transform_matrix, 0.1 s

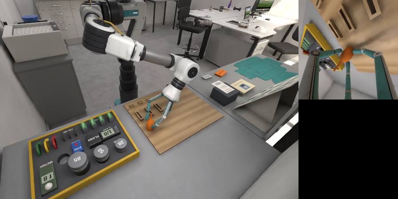R 596 -142 48, 3 -56 -83, 86 43 -27, 44, tips 0 -30 199, 21 13 198, -28 15 199. Base. Camera 979 -418 598, -63 41 -65, 51 86 5
matrix: -0.509 0.860 0.027 0.596 0.703 0.434 -0.563 -0.142 -0.496 -0.268 -0.826 0.048; gripper: 0.044; thumb: 0.000 -0.030 0.199; index: 0.021 0.013 0.198; middle: -0.028 0.015 0.199
base: 0.000 0.000 0.000

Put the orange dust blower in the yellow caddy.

matrix: -0.506 0.862 0.016 0.597 0.756 0.453 -0.472 -0.144 -0.414 -0.227 -0.882 0.048; gripper: 0.055; thumb: 0.000 -0.033 0.199; index: 0.028 0.017 0.199; middle: -0.030 0.017 0.199
